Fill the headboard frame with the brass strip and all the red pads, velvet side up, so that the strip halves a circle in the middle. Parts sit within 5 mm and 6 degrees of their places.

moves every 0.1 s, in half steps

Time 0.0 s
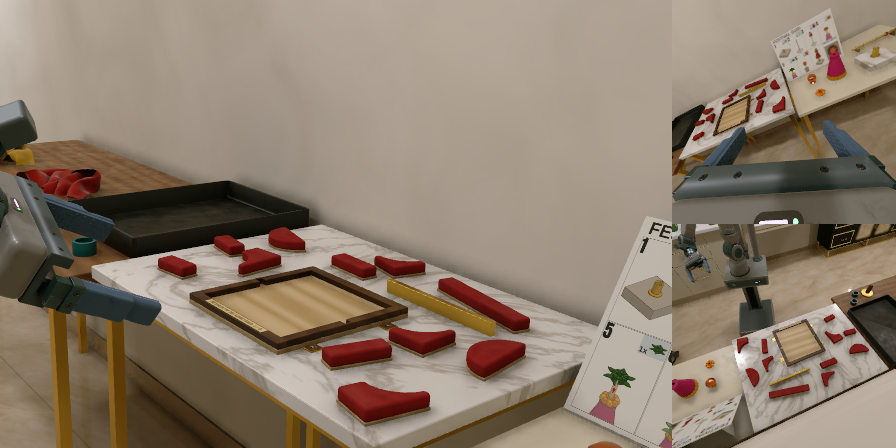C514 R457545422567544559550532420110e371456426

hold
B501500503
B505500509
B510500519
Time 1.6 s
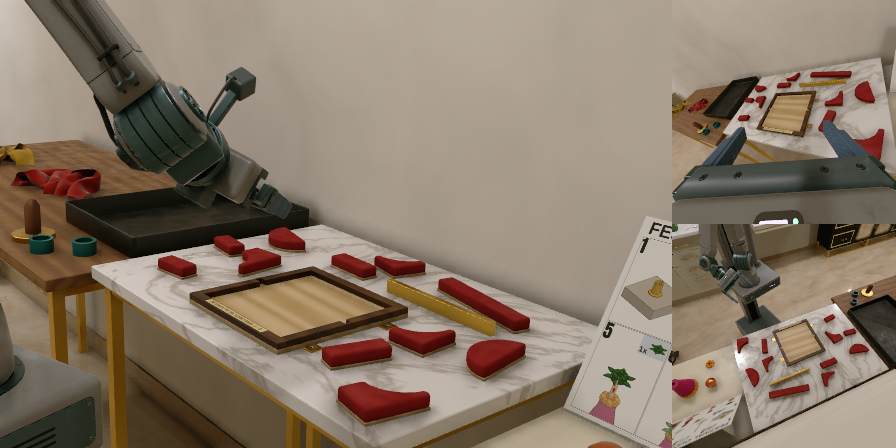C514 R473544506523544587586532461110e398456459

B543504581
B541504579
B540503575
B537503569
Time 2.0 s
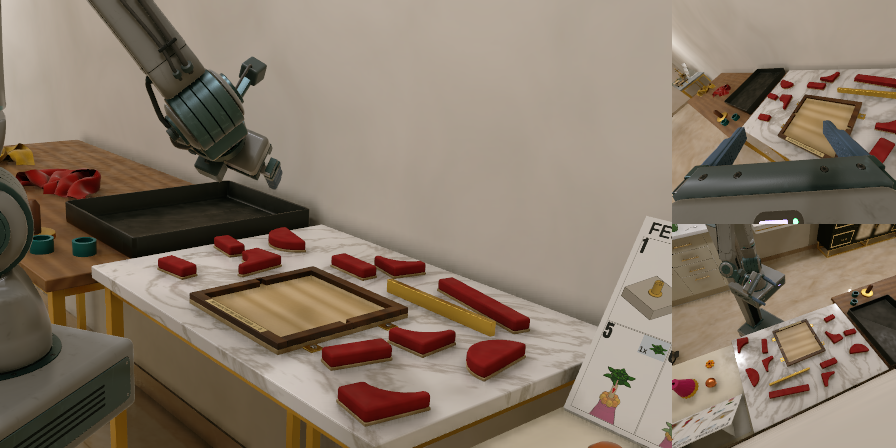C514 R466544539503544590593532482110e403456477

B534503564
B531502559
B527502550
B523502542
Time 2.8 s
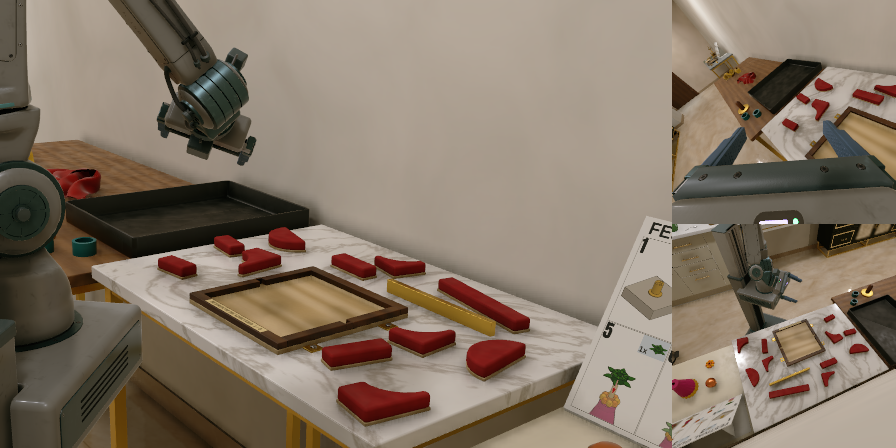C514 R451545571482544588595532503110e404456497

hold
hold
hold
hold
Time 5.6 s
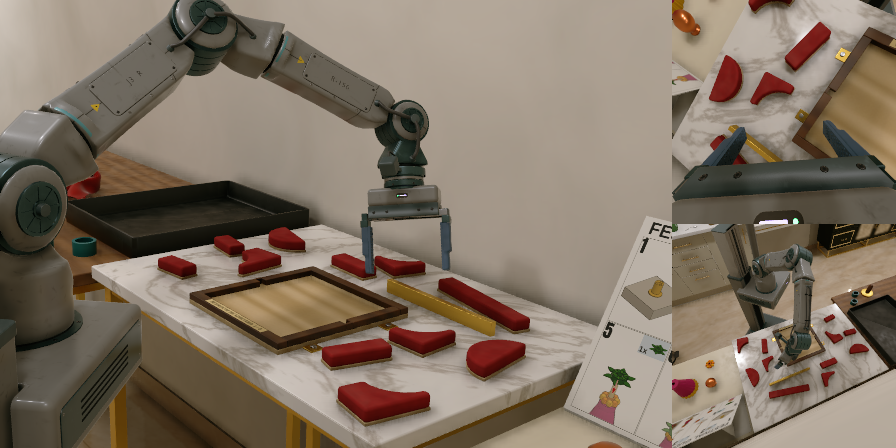C514 R533592569510591460402516513110e449504567

R562506539454418498500e491576551
R553504544457428501500e488572545
R543502544459438503500e490566537
R533500542463446504500e491554529
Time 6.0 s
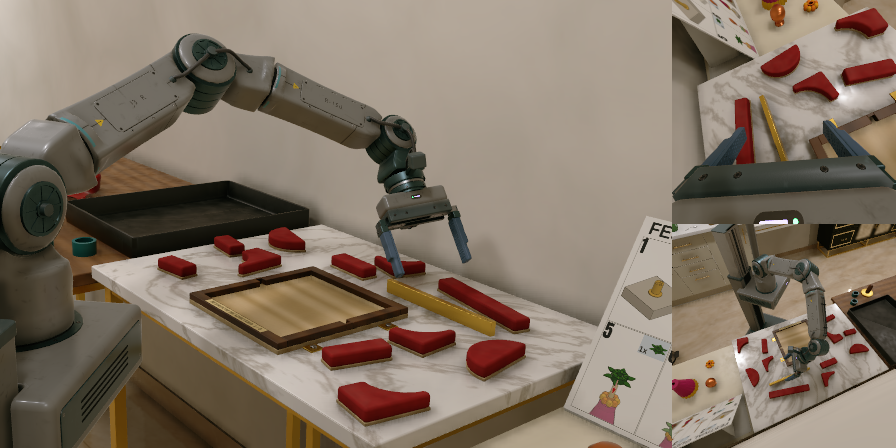C514 R544593578533576445409510460110e447519576

R526500539469456503500e490544523
R519500532475466502500
R512500524482476501500
R506498513490488500500
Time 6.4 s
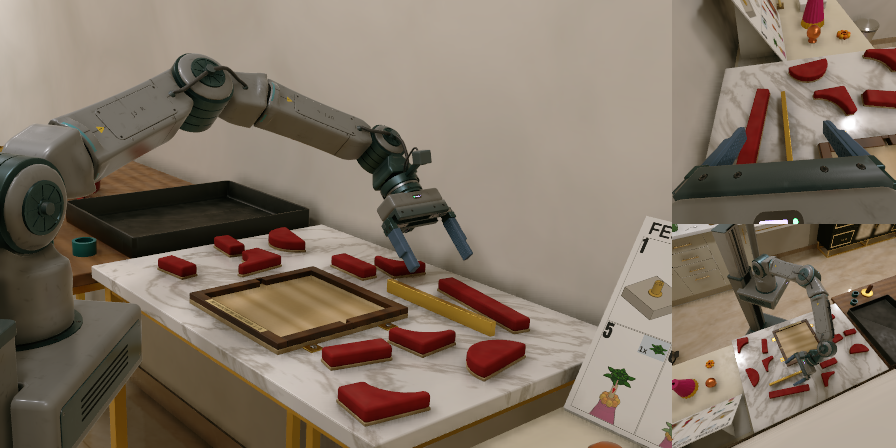C514 R547592584545568442421500439110e446526580

R501500504496496499500
R500500500
hold
R500498500500500500500
R500500500500500500460
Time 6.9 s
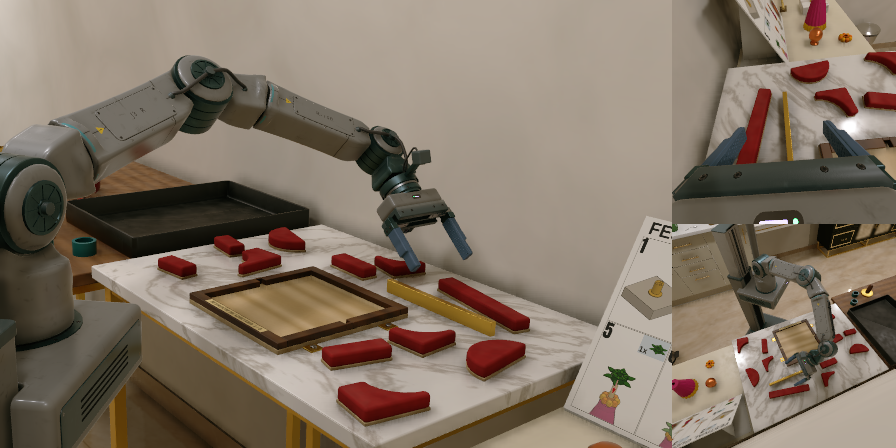C514 R547592584546567441421500439110e446527580

R498504502500500500460
R496512501500500500460
R493524503500500500460
R491534503500498500463
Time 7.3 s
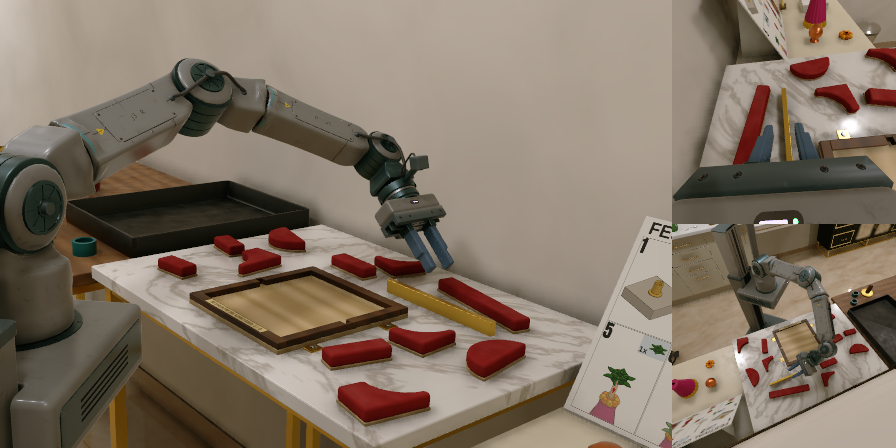C514 R546596585546567441421500439021e445528581

R494540499
R499540494
R504532490
R506520491
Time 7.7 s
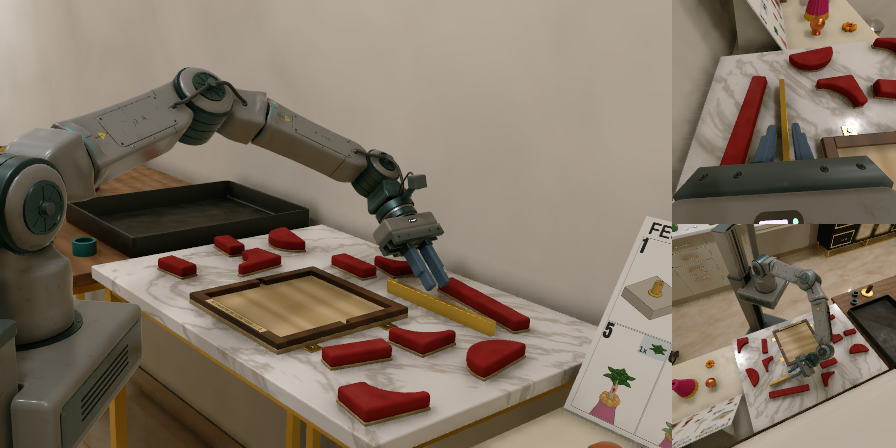C514 R546603584546567442422500438022e445532582

R505522493
R506528491
R505528493
R503518496
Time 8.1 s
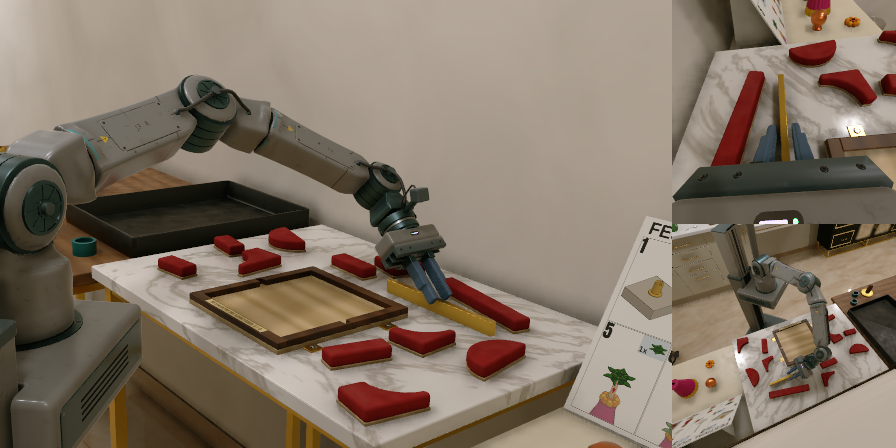C514 R547608582546567442422500438022e447535581

R500510498
R500504500500500500485
hold
R500500500
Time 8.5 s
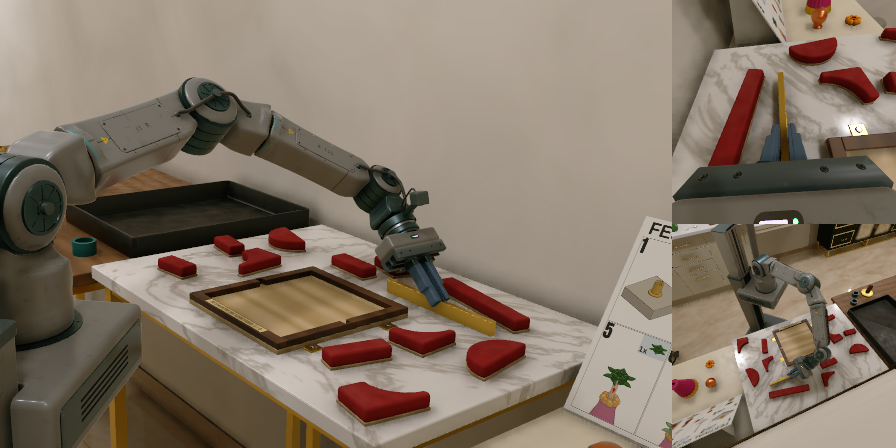C514 R547609582546567442422500438010e447536581

hold
R500498500
R500488500500500500496
R498472500
R482448499e473462505
R460434499
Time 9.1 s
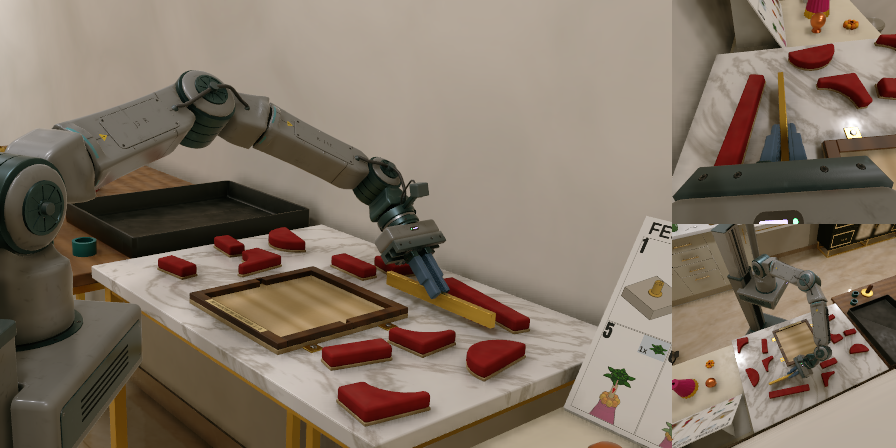C514 R546604582546567442422500438010e445532582

R423448499
R391476495
R373494496
R369498496498500500500e386458515
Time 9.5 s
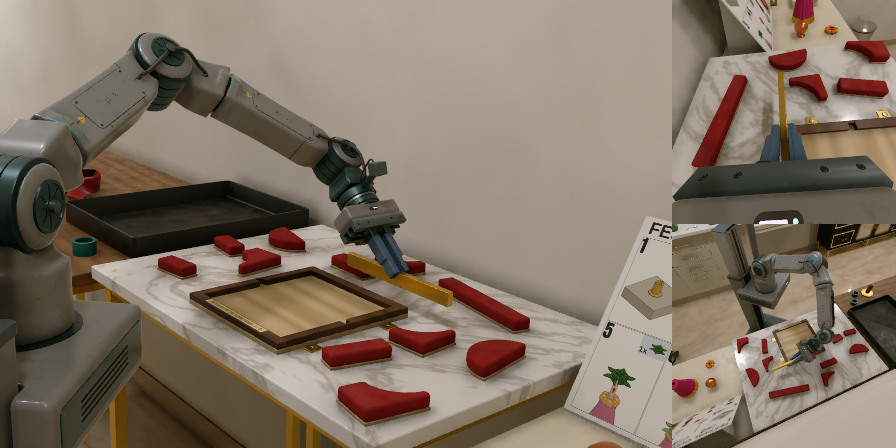C514 R526597581547567442422500438010e426518585

R371502496e387466509
R373504496500500500500
R385512496
R401520495
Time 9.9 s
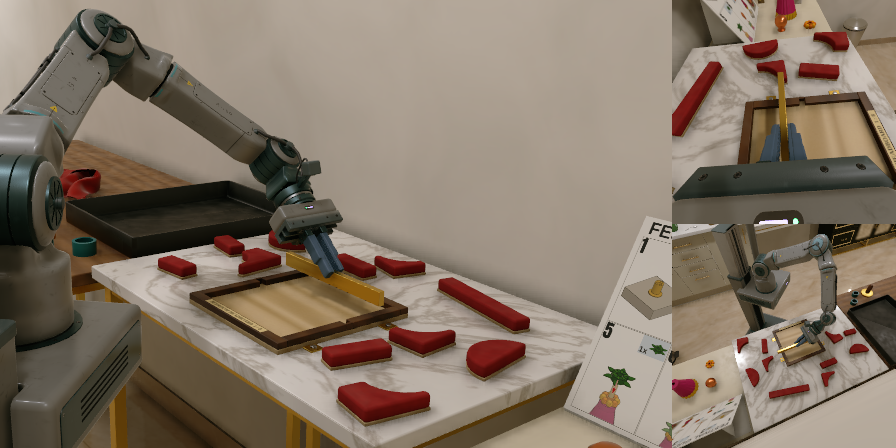C514 R500598580547567443422501437010e404511585

R432524496
R462520499
R484512499500500500500
hold
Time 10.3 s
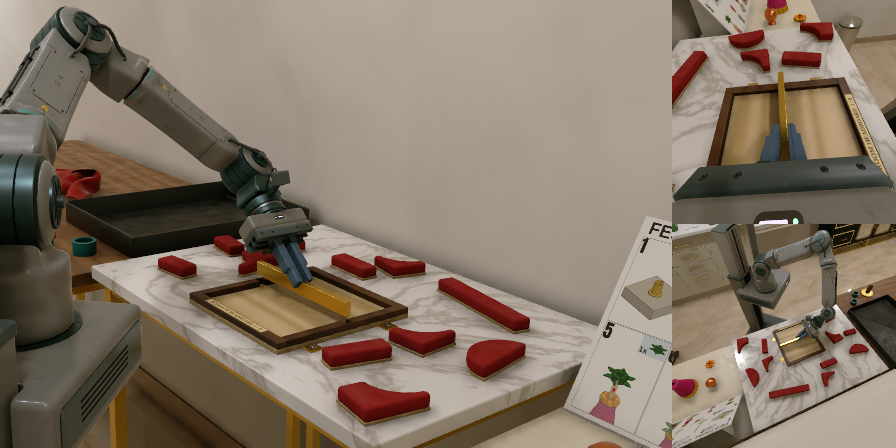C514 R490603580547567442422500437010e397511585

hold
hold
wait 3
R500500500
R498506502
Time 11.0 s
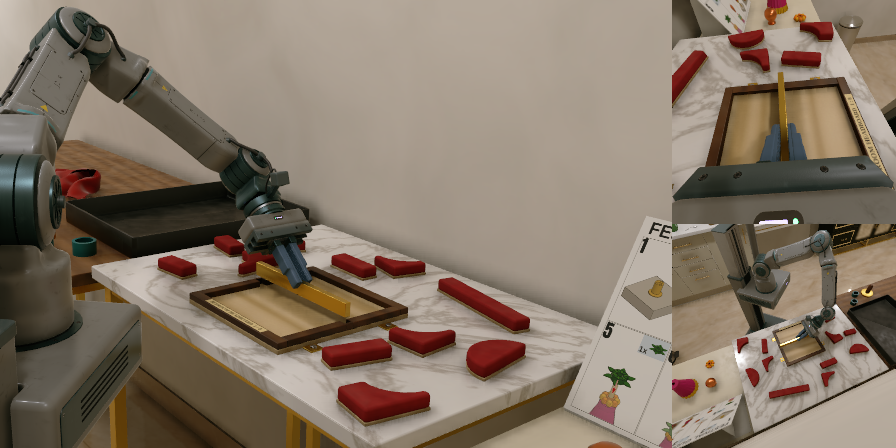C514 R490603580547567442422500437010e397511585

R498510502
R500510502
R500506500
R500504500
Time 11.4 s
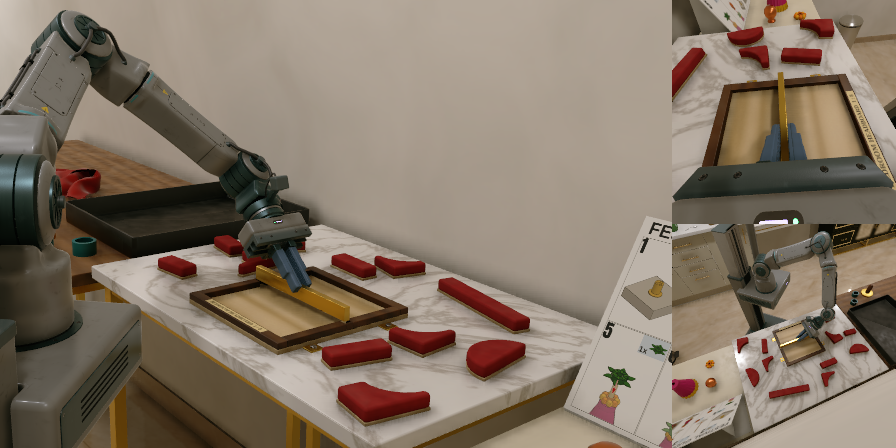C514 R490605580547567442422500437010e398512586

R502502500
R504502499
R504500499
R502502500
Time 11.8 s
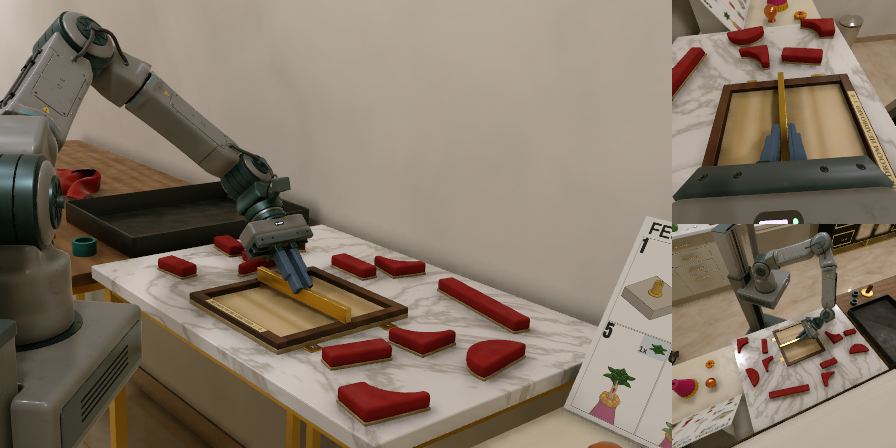C514 R490605580547567442422500437010e398513586

R500502502
R498506500
R498510500
R500510500
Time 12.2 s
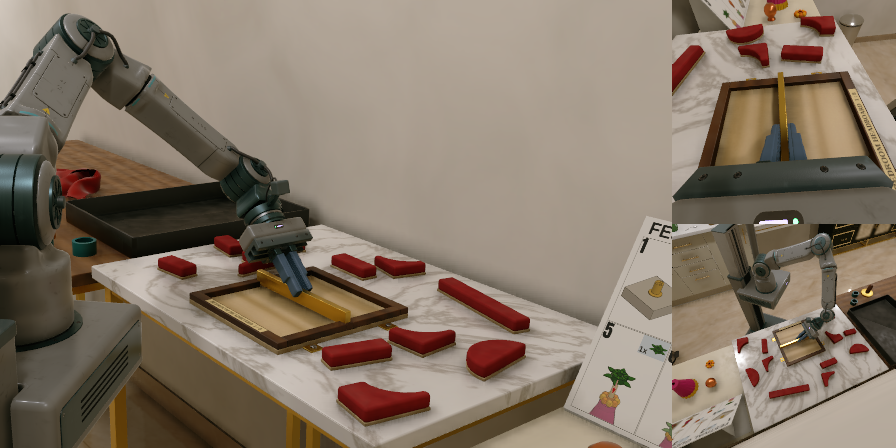C514 R490607580547567442422500437010e398514586

R500508500500500500510
R500504500500500500508
hold
hold
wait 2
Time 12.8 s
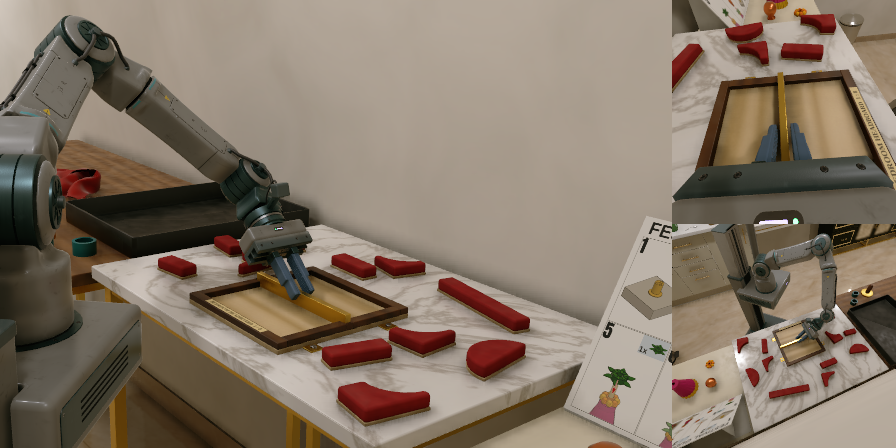C514 R490608580547567442422500437018e398514587

R500486500e492498499
R505470497500496500540
R518454487500486500540
R537446474502474502540
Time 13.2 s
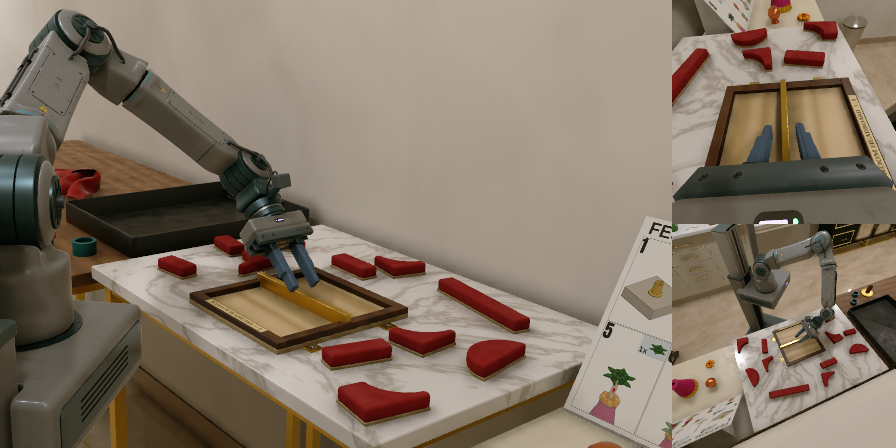C514 R492602579549567444425500434048e397511585

R555456461502462502519
R567474453502452502500
R571488451500448502500
R571496451500448502500
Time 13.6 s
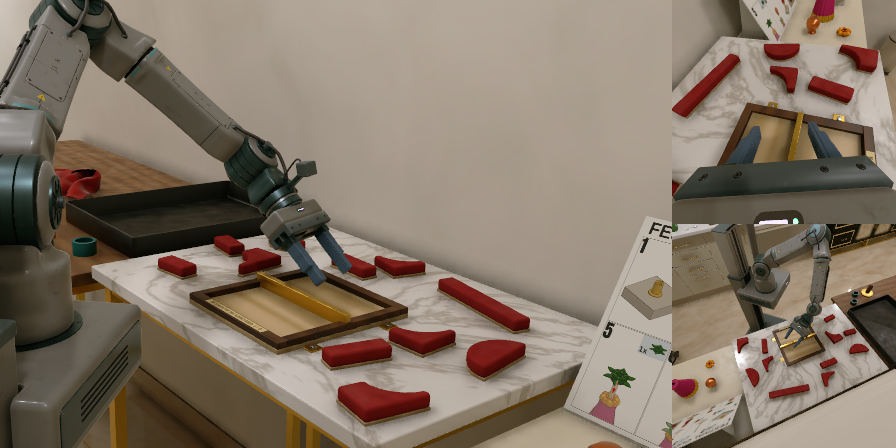C514 R505596570563568463450500414067e400500580

R569500451502448502500
R569500451502448502500
R569500453502450502500
R567500455502450502500
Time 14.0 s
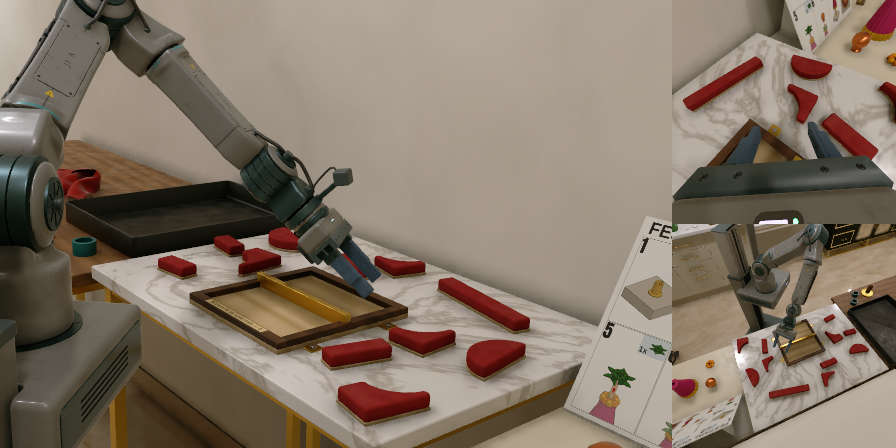C514 R519596560571570488484500401067e412497577

R567500455502450502500e594492474
R567500455502450502500
R565500454500450502500
R565502454500452502500
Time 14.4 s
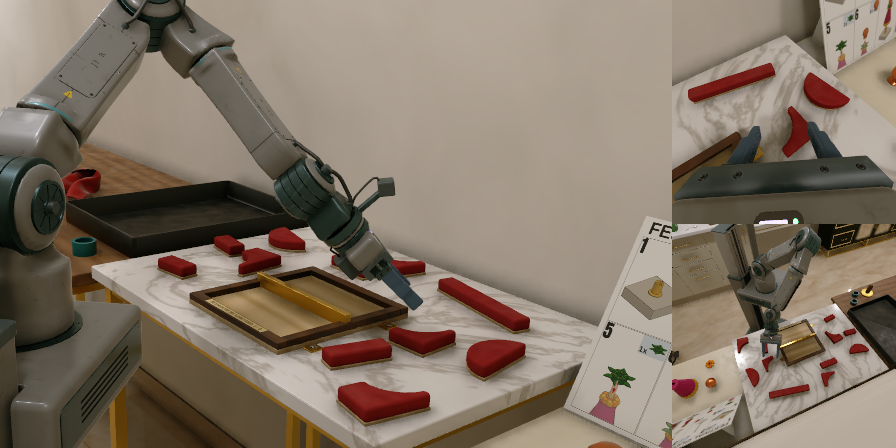C514 R533596550569571514520500402067e433496570

R562504456499452504500
R564504456501452504500
R563508454502452502500
R560514456500452502500
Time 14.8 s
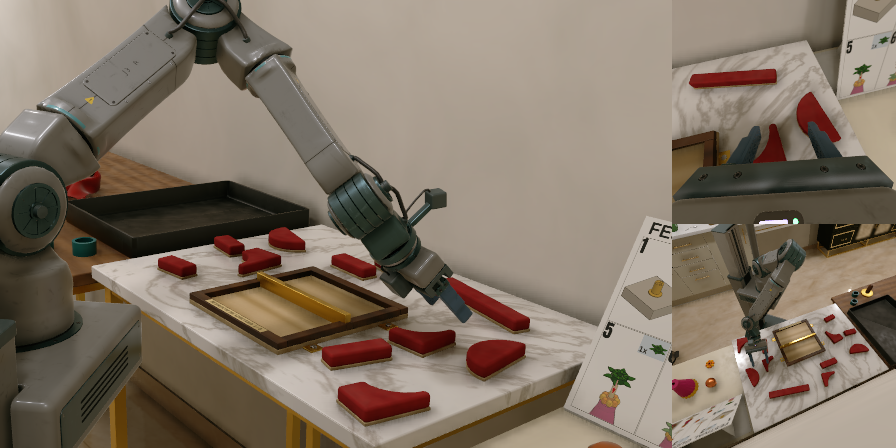C514 R547597541559572536552500415067e455500559

R553518461500456502500
R547518465500464502500
R531516475500476500500
R519512485500486500500
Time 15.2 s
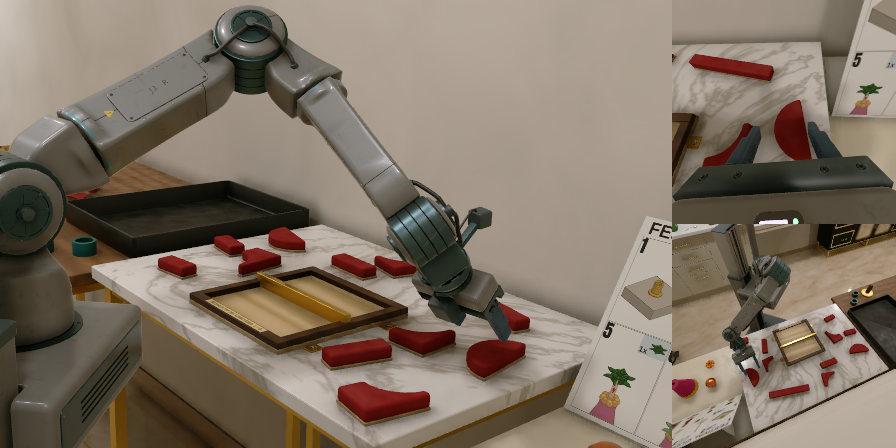C514 R556601533547573550573500432067e471508548

R507506495500494500500
R502502498500498500500
hold
hold
hold
